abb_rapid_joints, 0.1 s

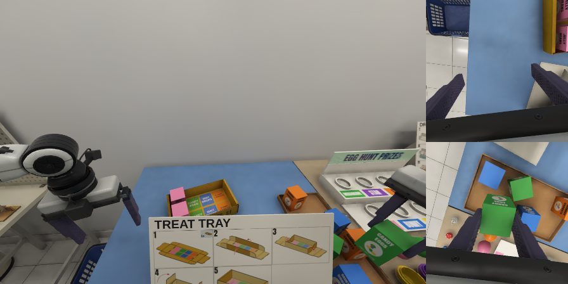R joints 98 92 -86 122 96 -100 -79, 322 -422 1009, 0 0 -100, 94 33 0, 54. L joints 110 68 -111 126 95 -84 76, 362 286 963, 0 0 -100, 34 -94 0, 128. Torso joints 388. Base. Camera 159 0 1378, 84 0 -54, 0 -100 0
T_ROB_R: MoveAbsJ [97.8,92.4,-86.3,121.8,95.8,-100.1,-79.2], vmax, fine, tool0;
T_ROB_R: g_MoveTo 53.7;
T_ROB_L: MoveAbsJ [110.5,68.1,-111.5,125.6,94.7,-83.6,75.6], vmax, fine, tool0;
T_ROB_L: g_MoveTo 127.7;
Set_torso [388.2];
Set_base [0.0,0.0,0.0];

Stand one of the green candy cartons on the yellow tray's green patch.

T_ROB_R: MoveAbsJ [95.8,80.5,-86.2,117.5,95.4,-98.1,-71.8], vmax, fine, tool0;
T_ROB_R: g_MoveTo 47.9;
T_ROB_L: MoveAbsJ [110.5,68.2,-111.5,125.6,94.7,-83.6,75.5], vmax, fine, tool0;
